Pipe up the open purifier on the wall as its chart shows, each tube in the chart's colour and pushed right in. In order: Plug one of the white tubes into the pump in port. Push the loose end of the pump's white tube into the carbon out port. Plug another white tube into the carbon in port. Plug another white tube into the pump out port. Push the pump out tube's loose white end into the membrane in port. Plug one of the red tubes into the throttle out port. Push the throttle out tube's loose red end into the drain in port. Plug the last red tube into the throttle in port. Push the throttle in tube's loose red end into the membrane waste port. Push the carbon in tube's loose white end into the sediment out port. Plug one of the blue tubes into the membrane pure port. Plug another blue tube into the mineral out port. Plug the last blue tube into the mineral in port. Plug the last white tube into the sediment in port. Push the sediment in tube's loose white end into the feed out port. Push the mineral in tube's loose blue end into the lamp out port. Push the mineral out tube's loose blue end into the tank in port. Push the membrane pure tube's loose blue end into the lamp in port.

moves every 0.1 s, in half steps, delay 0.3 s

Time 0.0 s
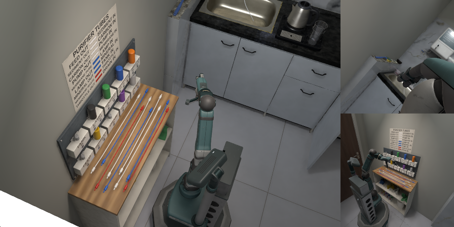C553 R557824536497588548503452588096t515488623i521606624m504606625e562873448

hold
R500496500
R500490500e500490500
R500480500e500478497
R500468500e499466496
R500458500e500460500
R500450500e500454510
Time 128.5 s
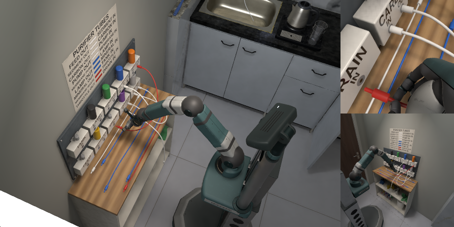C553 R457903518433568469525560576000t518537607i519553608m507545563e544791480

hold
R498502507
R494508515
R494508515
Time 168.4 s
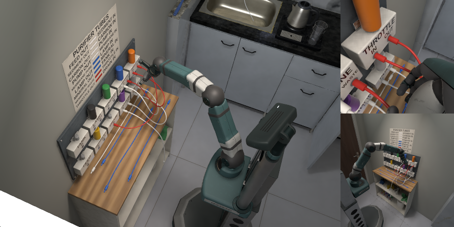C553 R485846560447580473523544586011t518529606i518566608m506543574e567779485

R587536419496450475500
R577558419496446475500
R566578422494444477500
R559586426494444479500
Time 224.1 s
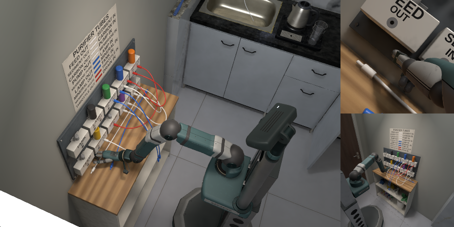C553 R429927478447585505418448523000t564595580i523580605m505584611e521819465

R513502494
R530498487
R546500481500498500500
R554500478
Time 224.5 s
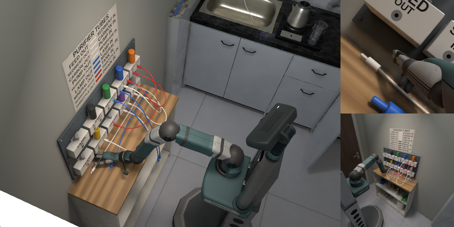C553 R429930478447585505418448523000t564595580i523580605m505584611e520821465

R551500478500498500500
R539500482
R524498489
R511484494
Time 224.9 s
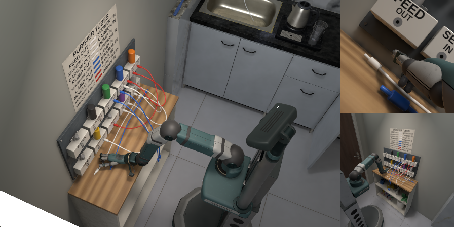C553 R438930475447585504418447522000t564595580i523580605m505584611e521818464

R503466498500500500500
R504458492500498500500
R505454483500496500500
R510454467500494500500
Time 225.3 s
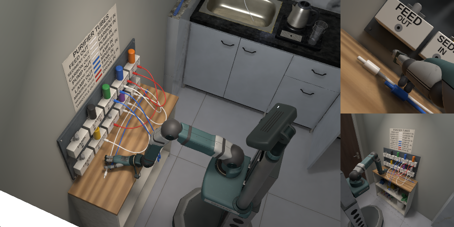C553 R444928472447585504418447522000t564595580i523580605m505584611e522815463

R515454455500492500500
R518456448500490500500
R516460452500492500500
R508474468500494500500
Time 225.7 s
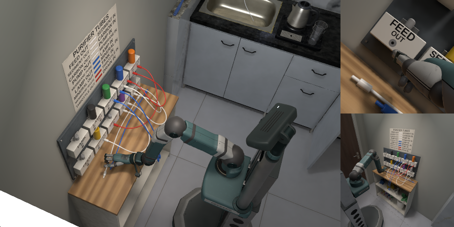C553 R445919468447585503417447520000t564595580i523580605m505584611e526806461

hold
hold
hold
hold
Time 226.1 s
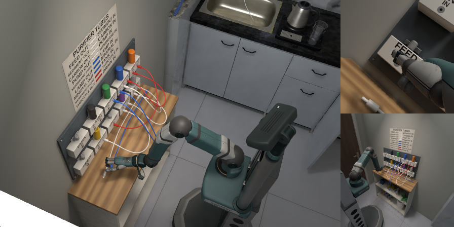C553 R449911459446584500416447515000t564595580i523580605m505584611e531799456

Rt507491506i499503506m500496499
Rt512464523i497511516m500482493
Rt496433539i494520518m500468483
Rt460411539i494521512m501468472
Rt445424523i497512503m500477473
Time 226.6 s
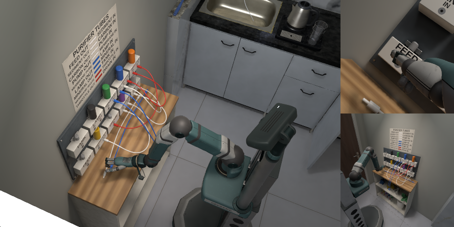C553 R448911459447585500416447515000t567592583i522582609m505582610e531799456

Rt457456508i498506500m501489481
Rt479477497i498501500
Rt490490497i498501500m501499495
Rt492494498
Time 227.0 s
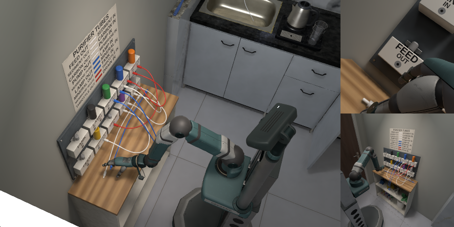C553 R448911459447585500416447515058t533502626i517604624m505546581e531799456

R499500508495504497500t494513501i499488502
R497502522486510488500t497516500
R495504532479514483500t499515499i500488501
R494504535478518482500t499509494i500489493
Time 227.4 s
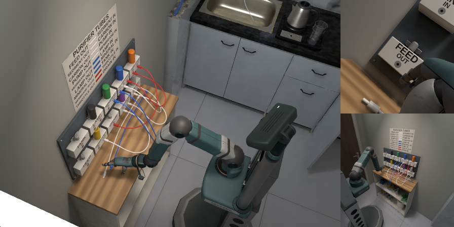C553 R449911459447585499416447515072t517488623i515606624m507544574e531799456

R494506535477518480500t500510487i500489489
R493504536478518482500t501510485i501488483
R494504535479520483500t501510487i501490487
R496504537479520483500t501512493i501490493
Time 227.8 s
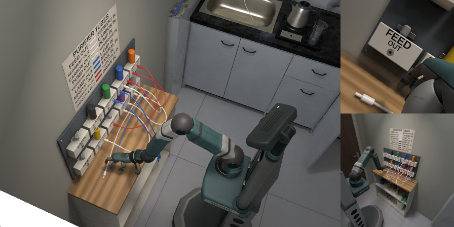C553 R448912465457590492413461531044t515507621i515587623m507544574e533797459

R494504538479520483500i501490498
R494504535479520483500t501512499i501488500
R494504535479522483500t501508500i501489500
R496504537479522483500i501495500
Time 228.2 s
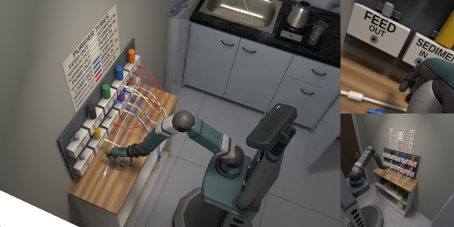C553 R447913472467593482415479549023t516521607i516574608m507544574e534796462

R497504528484516487500i501496500
R500502516493508495500t500497500i501498499
R499500506499502498500t500500498i501492497m500500498
Rt500502500i500499500m500499500
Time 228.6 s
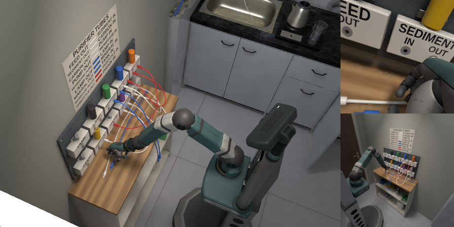C553 R446914479475593472423498563008t517530607i518563608m507544574e534796465

Rt500504500
Rt500502500i500500501
R501516494t500501500i499502501
R498546484501496502500
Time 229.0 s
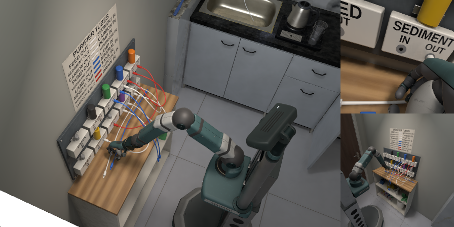C553 R445914480476593471424500565005t517531606i519558607m507544573e534797466

R496560482
R497554490500498500500i500501500
R499536496
R500520500
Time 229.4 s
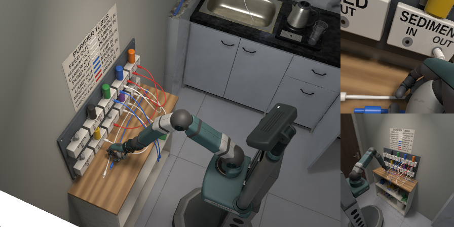C553 R445921478476593471423500563005t517532606i518561608m507543574e532799466

R500508500
hold
hold
R502506499t500505500i500496500
